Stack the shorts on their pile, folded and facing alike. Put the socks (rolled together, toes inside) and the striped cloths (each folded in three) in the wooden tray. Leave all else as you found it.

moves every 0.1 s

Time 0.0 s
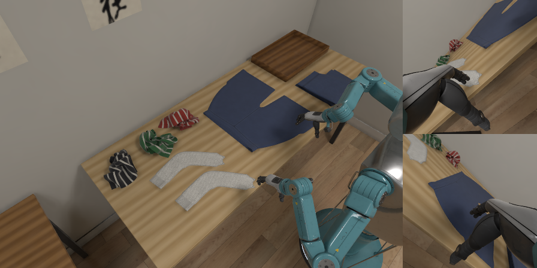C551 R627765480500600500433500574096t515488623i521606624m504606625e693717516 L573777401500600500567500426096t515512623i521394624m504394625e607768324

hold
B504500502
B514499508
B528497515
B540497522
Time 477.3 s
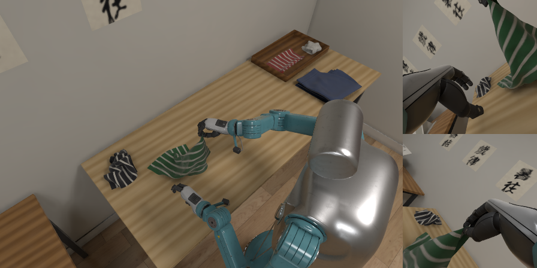C551 R499719434451585519421447531000t515544622i521555625m505553623e584730465 L479758385455582536564558450055t515488625i521418626m504418625e546764296

B470445539
B472449537
B474454533
B477459529
B481466524
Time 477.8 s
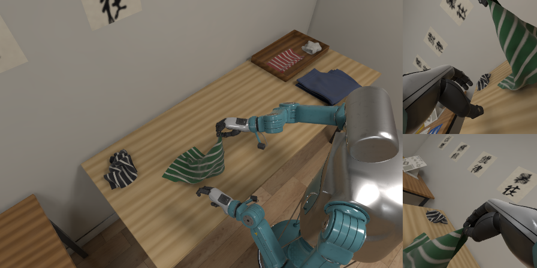C551 R517719434448585512418447520000t515544622i521554625m505553623e597730476 L504758382450582529570558459055t515488625i521418626m504418625e582764304

B485474519
B490483513
B495491507
hold
hold
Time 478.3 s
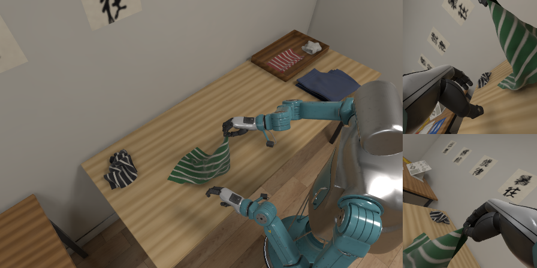C551 R523719434448585510417447517000t515544622i521554625m505553623e600730480 L511758382449582527572558462055t515488625i521418626m504418625e593764307

hold
L500500500
hold
hold
hold
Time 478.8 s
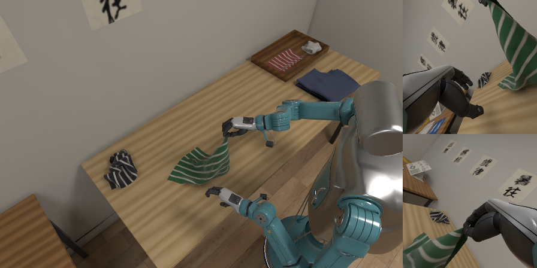C551 R522719434448585510417447517000t515544622i521554625m505553623e600730480 L511758382449582527572558462055t515488625i521418626m504418625e593764307

hold
hold
hold
hold
hold
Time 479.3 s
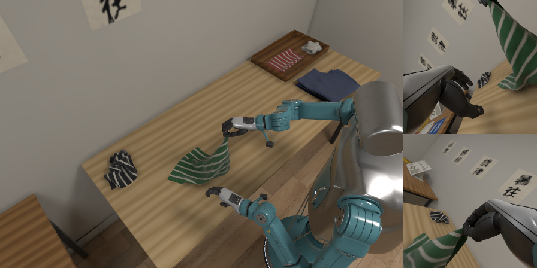C551 R523719434448585510417447517000t515544622i521554625m505553623e600730480 L511758382449582527572558462055t515488625i521418626m504418625e593764307

hold
hold
hold
hold
hold
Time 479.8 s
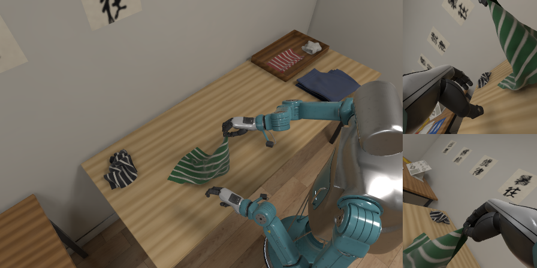C551 R523719434448585510417447517000t515544622i521554625m505553623e600730480 L511758382449582527572558462055t515488625i521418626m504418625e593764307

hold
hold
hold
hold
hold
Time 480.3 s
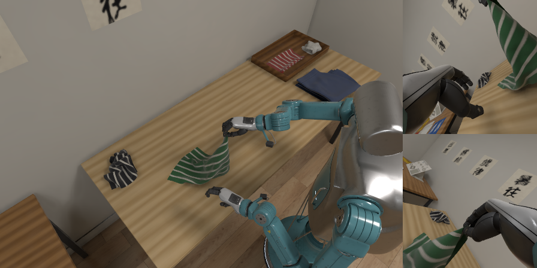C551 R523719434448585510417447517000t515544622i521554625m505553623e600730480 L511758382449582527572558462055t515488625i521418626m504418625e593764307

hold
hold
hold
hold
hold
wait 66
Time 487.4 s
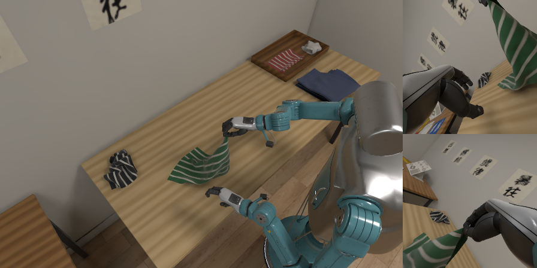C551 R523719434448585510417447517000t515544622i521554625m505553623e600730480 L511758382449582527572558462055t515488625i521418626m504418625e593764307

R499510503500501500500
R498520507500502500500
R498525509500503500500
R498524509500503500500
R498523509500503500500
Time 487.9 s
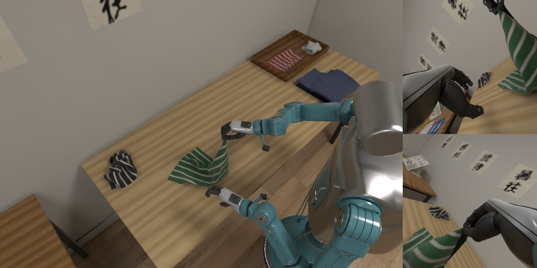C551 R522730438448585512418447520000t515544622i521554625m505553623e604735481 L511758382449582527572558462055t515488625i521418626m504418625e593764307

R498524509500503500500
R496525512
R494524515e512505509
R493523517500501500500
R492523517
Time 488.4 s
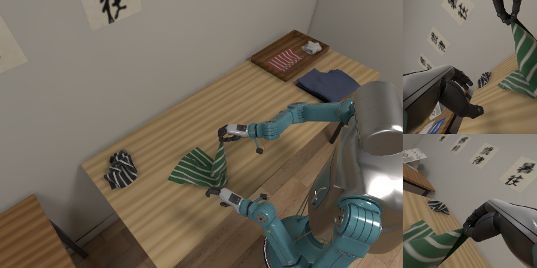C551 R519742445449585514418447523000t515544622i521554625m505553623e610739484 L511758382449582527572558462055t515488625i521418626m504418625e593764307

R492524516
R492524517
R491524520
R490523523
R489523524500499500500
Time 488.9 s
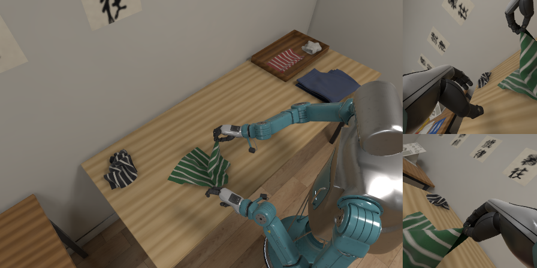C551 R514755456449585514418447523000t515544622i521554625m505553623e616742486 L511758382449582527572558462055t515488625i521418626m504418625e593764307

R489523524500498500500e508498508
R489523525e506498507
R489522524500498501500e505499505
R491521523500496500500
R493517522500494500500
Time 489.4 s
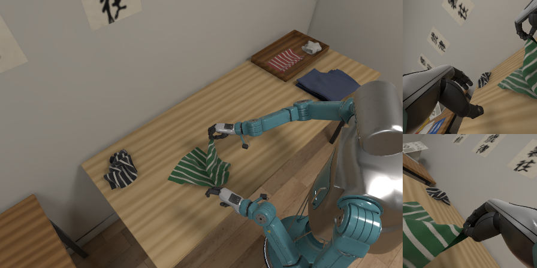C551 R508766468449585511417447518000t515544622i521554625m505553623e619741490 L511758382449582527572558462055t515488625i521418626m504418625e593764307

R494515522500494500500
R495515522500494500500
R495516521500494500500
R495515521500494501500
R497509513500496501500
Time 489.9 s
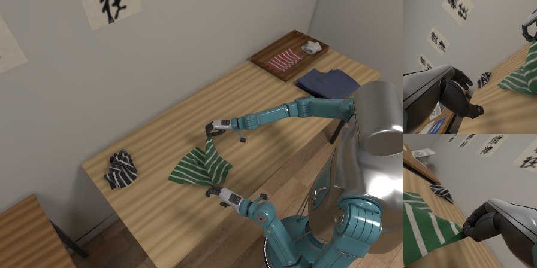C551 R505774479447585506416447509000t515544622i521554625m505553623e621739493 L511758382449582527572558462055t515488625i521418626m504418625e593764307

R499503505
hold
hold
hold
hold
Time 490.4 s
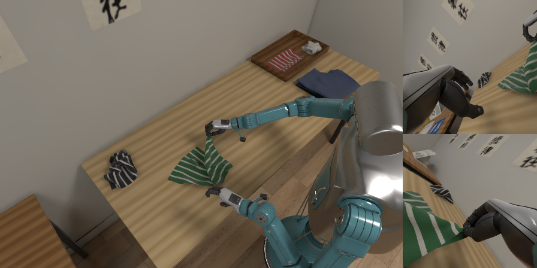C551 R505774479447585506416447509000t515544622i521554625m505553623e621738494 L511758382449582527572558462055t515488625i521418626m504418625e593764307

hold
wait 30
R506502505500498499500 L504502513498500497500t500499500
R512503511500496499500 L508504527496500494500t500498500i500503500m500502500
R515504515500495499500 L509505534496500492500t501496500m500501500
R515505513500495499500 L509505533496500492500t500498500i500502500m500502500
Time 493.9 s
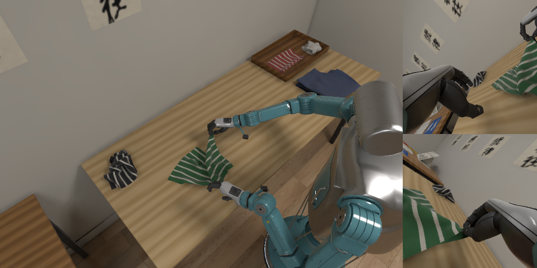C551 R509776483448585503415448505000t515544622i521554625m505553623e624736498 L514760391455586524576551460052t515486625i521420626m504419625e589766316

R514504512499495498500 L509505532495500492500t500497500i500502500
R514504513499495498500 L509505533495500492500t500492499i500506500m500504500e483498531
R514504514500495499500 L509505534496500492500t500499500i500501500m500501500e476492524
R514505513500495499500 L509506533496500492500t500494499i500505500m500503500e473489520
R513505510500496499500 L509509532496500492500t500502500i500499500m500501500e474487519
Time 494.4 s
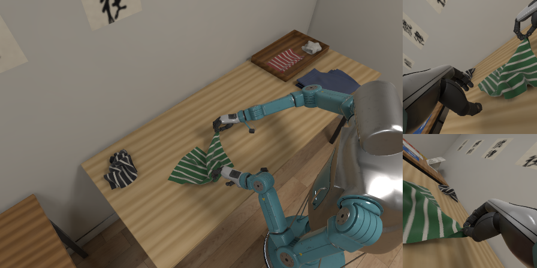C551 R516778489450586498414450497000t515544622i521554625m505553623e630730504 L519763408468593517583536456044t515481624i521423626m504422625e579764332

R512505508500497499500 L509513532496499492500i499500500m500502500e476487519
R512505507500497498500 L508515532496499493500i500499500e478486520
R512504506500497498500 L508515532497499493500t500501500e481486522
R511504507500497499500 L509514532497499493500e489489526
R511505507500497499500 L509514532497499493500i500501500
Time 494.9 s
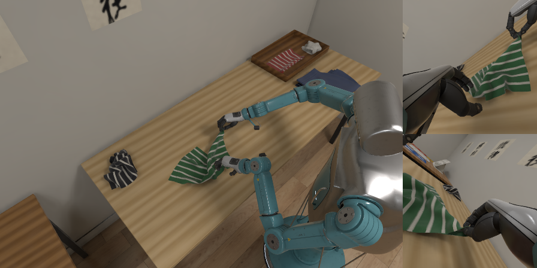C551 R522780493452587496413451492000t514544622i521554625m505553623e634726508 L523771425481598510587521456044t515482624i521424626m504424625e569757343

R512505507500497499500 L509515533496500492500
R512504506500497499500 L508515533496500492500t500499500
R511505506500497499500 L509515532497499493500m500501500e496486530
R510504506 L509513530497499494500e491482524
R507503505500499499500 L505508518e493487515
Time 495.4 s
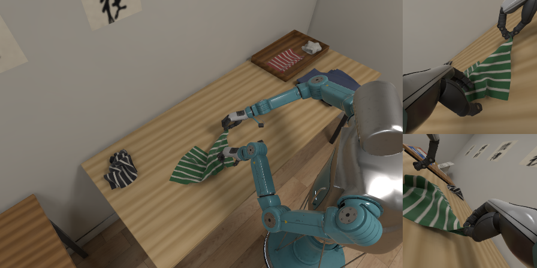C551 R528783497453588494413453488000t514544622i521554625m505553623e637723511 L528779442494600502590506457043t515482624i521424626m504424625e568751360

L501503507
hold
hold
hold
hold
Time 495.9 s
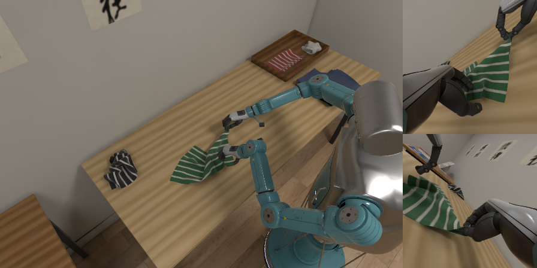C551 R529783497454588494412453488000t514544622i521554625m505553623e637722511 L528779443495600502590506456042t515482624i521424626m504425625e567750361

L502509507500503499500i500501500e496496503
L503518515499505498500e494491507
L503521519499506497500t500496500i500503500m500501500e494488510
L503521519499506497500t500498500i500502500m500502500e495488511
L503521518499506498500t500496500i500503500e496488513
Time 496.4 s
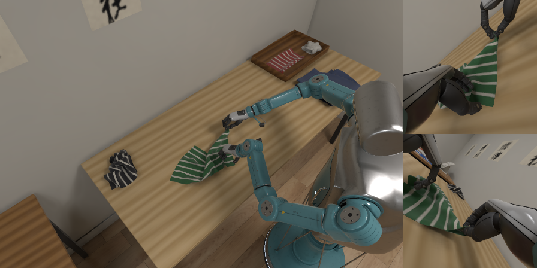C551 R529783497454588494412453488000t514544622i521554625m505553623e637722511 L530789451499600500586501448038t515479624i521427626m504426625e565745365

L503520517499506498500t500501500i500500499e498488513
L502516511500504499500t500501500i500499500e498492508
L501511504t500501500i500499500e498496503
L499509500e498498500
L499508499e499498500
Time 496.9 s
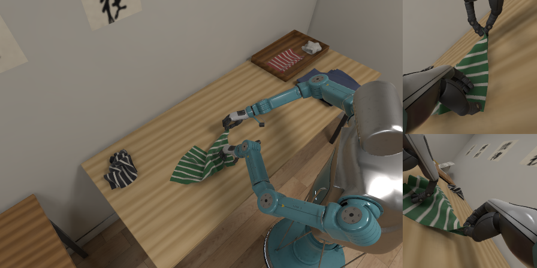C551 R529783497454588494412453488000t514544622i521554625m505553623e637722511 L530796455500600500583500444038t515480624i521427625m504427625e564741369

R500500500 L500506500e498498500
L500503500e497497500
L500502500e496497500
L500503500e497497500
hold
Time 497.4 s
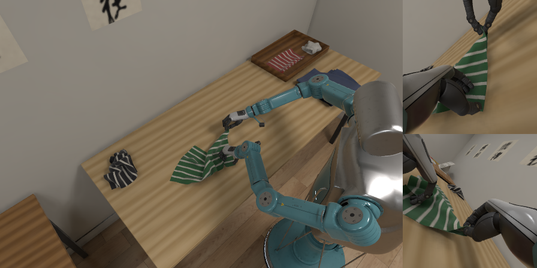C551 R529783497454588494412453488000t514544622i521554625m505553623e637722511 L530797455500600500583501444038t515480624i521427625m504427625e562740369

Li500499500
Lm500499501
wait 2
L500502500t500497499i500501500m500500501
L499502500t501490498i500505499m500502499e498496502
L498502501t501483497i500510499m500505499e496494503
L498502501t501482496i500511498m500506499e497494503
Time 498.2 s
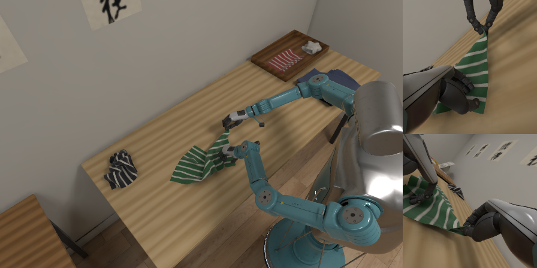C551 R529783497454588494412453488000t514544622i521554625m505553623e637722511 L530797456500600500583501444021t516468622i521434624m504431624e561738369

L499501501t501486497i499510498m500505499e497495503
L499501501t499507502i500499501m500501501e498494503
L499501502t499510504m500498502e498495503
L498500502t499504502i500499501m500500501e498495503
L498501501t500503501i500500501m500502501e498495502
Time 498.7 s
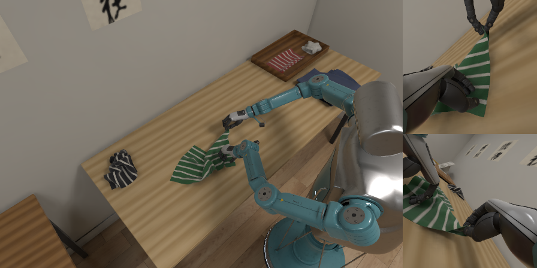C551 R529783497454588494412453488000t514544622i521554625m505553623e637722511 L529797456500600500583500444017t515468624i521438624m504435624e560735371

L498501501t500497499m500500501e498495502
L498501501t501490498i500505499m500502500e498495503
L497501501t502482495i500509497m500504499e498495503
L497501501t501484495i500509497
L498500501t499507503i500496502m500499502
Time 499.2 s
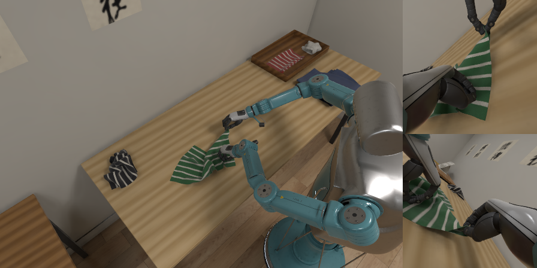C551 R529783497454588494412453488000t514544622i521554625m505553623e637722511 L528797457500600500583500444000t516455620i521444623m504440623e559733372

L499500501t499510503i500494502
Lt500502501i500500501m500500501
Lt501488496i500508498m500503499
Lt501485495i500510497m500504499
Lt501488496i499508497m500504499
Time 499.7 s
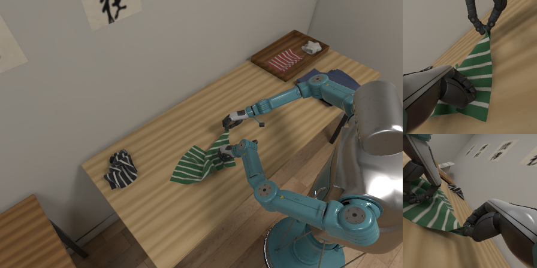C551 R529783497454588494412453488000t514544622i521554625m505553623e637722511 L527797457500600500583500444000t516454621i521445624m504442624e559733372

Lt499508504i500497502m500499502
L499500501t500508503i500497501m500497501
Lt501499500i500503499m500501500
L499501501t502486495i499509497m500505499
L499501501t502484494i499510497m500505499
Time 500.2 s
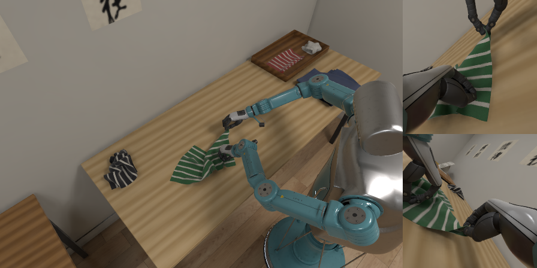C551 R529783497454588494412453488000t514544622i521554625m505553623e637722511 L527797457500600500583500444000t515455622i521446624m504445624e559732373

Lm500504499
L499501500t502488495i500509496m500503499
Lt502487495i500510496
hold
Lm500502499
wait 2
L500500500t502489495i499509496
L501499500499500499500t502497499i499503499m500499501
L501499500499500498500t501507502i500497501m500496502
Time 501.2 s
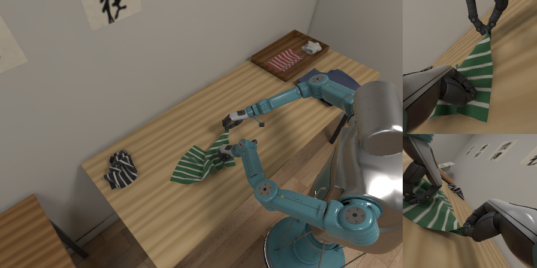C551 R529783497454588494412453488000t514544622i521554625m505553623e637722511 L527797457500600500583499444000t515455622i521447624m504447623e560732373

L501499500t500510502i500495501m500495502
L501499499t500511501i500493500m500493501
L502500498t500505501i500497501m500497501
L502500498t500507500i500494500m500494500
L502500498t500503500i500498500m500497500
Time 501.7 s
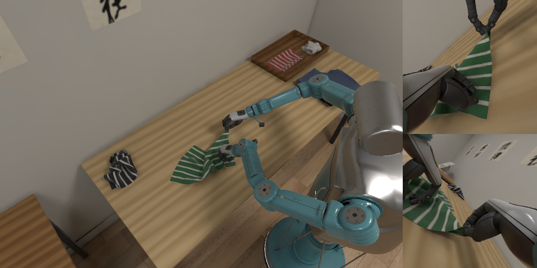C551 R529783497454588494412453488000t514544622i521554625m505553623e637722511 L528797457502600499583498444011t515466624i521440626m504440625e559732372

L502500498t500506500i500494500m500493500
L503501498t500502500i500498500m500498500
Lt500506500i500494500m500494500
L502500499t500503500i500498500m500498500
L503500498t500507500i500494500m500493500
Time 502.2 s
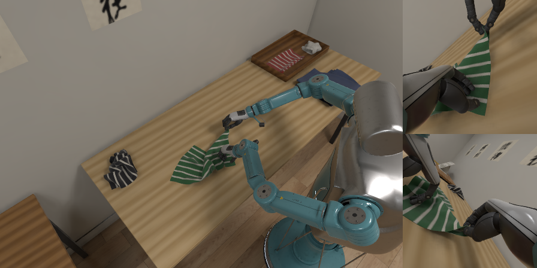C551 R529783497454588494412453488000t514544622i521554625m505553623e637722511 L529797456502600499583498444024t515473624i521433625m504433625e559733371

L503500498t500502500i500498500m500496500
L503500498t500506500i500494500m500492500
Lm500493500
L501501499501500502500m500497500
L501502499502500503500
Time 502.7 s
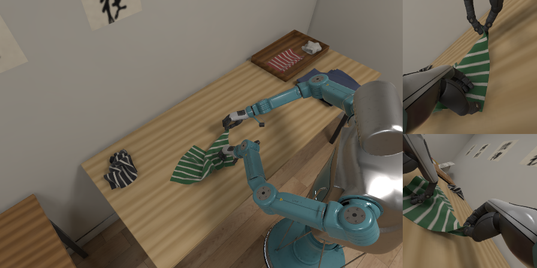C551 R529783497454588494412453488000t514544622i521554625m505553623e637722511 L530797455501600500583500444038t514479624i521427625m504425625e558734370

L502502499503500504500
L501502499503500504500m500501501
L501502500m500501501
Lt501501500
Lm500501500
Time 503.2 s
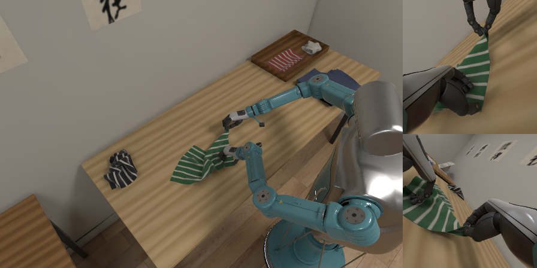C551 R529783497454588494412453488000t514544622i521554625m505553623e637722511 L531797455496600503583505444038t514479624i521427625m504426626e558735368

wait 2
L499502500500500501500t501498500i500502500m500502499
L498502501t502490499i500506499m500504499
L497502501501500501500t502483497i499511498m500506499
L497502502t502481495i499512497m500507498
L498502502501500501500t501485496i499510498m500507499
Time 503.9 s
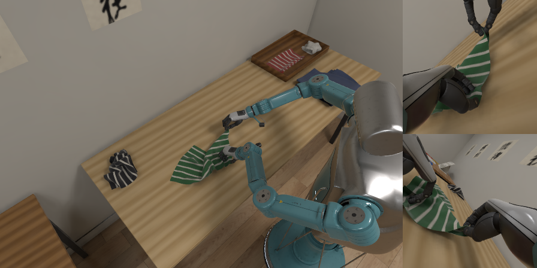C551 R529783497454588494412453488000t514544622i521554625m505553623e637722511 L530797456495600504583507444016t516465622i521437623m504432624e558736368

L498501502t501491498i500507499m500506499
L498500501500500501500
L498500501500500501500t500496499i500504499m500504499
Lt500497499i500504499m500504500
Lt500500501i500502500m500502501
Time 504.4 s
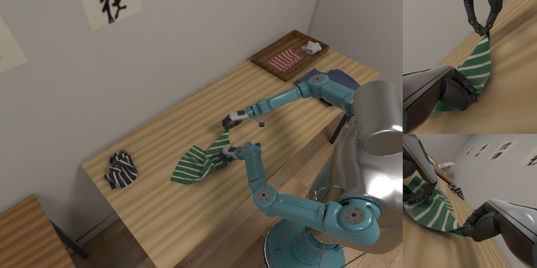C551 R529783497454588494412453488000t514544622i521554625m505553623e637722511 L529798456493600504583508444001t517457620i521443623m504440623e559735369

Lt499503502i500501501
Lt499504502i500500501
Lt499504502i500499501m500500501
Lt500504502
Li500498501
Lt500503501
L500501500
Lt500503501
hold
Lt500499500i501500500
Lt500495499i500503499m500501500
L499501500t501492497i500505498m500502499
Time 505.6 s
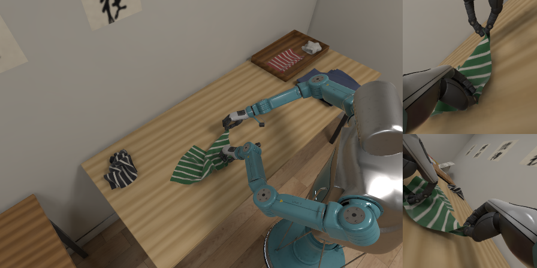C551 R529783497454588494412453488000t514544622i521554625m505553623e637722511 L529797456493600505583508444006t516462623i521442625m504440624e559735369

Lt501491497i500506498m500503499
Lt501488495i500508497m500504498
hold
Li499508497
L500501501t501489496m500502500
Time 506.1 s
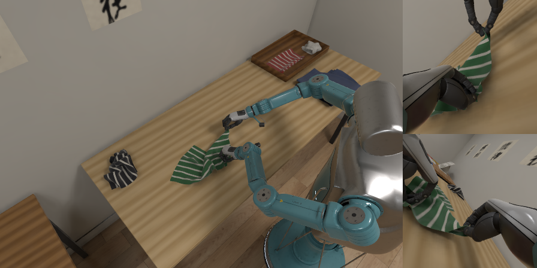C551 R529783497454588494412453488000t514544622i521554625m505553623e637722511 L528797456493600505583508444000t516458622i521444624m504444623e559735369

Li499509497
Lt501488496
L499498500501500501500
L500495500501502501500t501487495i499510496m501502499
L500492500501503501500i499511496
